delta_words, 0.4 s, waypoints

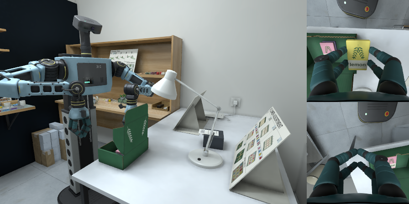R -344 318 748, 0 100 -1, 64 1 77, 0, tips 19 -7 130, 19 6 131, -19 6 131, -19 -8 130. L -124 348 941, 0 100 0, 46 0 89, 46, tips 19 31 130, 19 -31 131, -19 -31 131, -19 31 131. Base. Camera 1212, 0 21 98, 100 -1 0

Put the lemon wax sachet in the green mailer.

R near 1 tipaway 0t500501500i500496499m500496499r500504499 L left 24 down 12 near 125 tipnear 1 close 15t500489498i500518495m500518495r500481495 B500500500
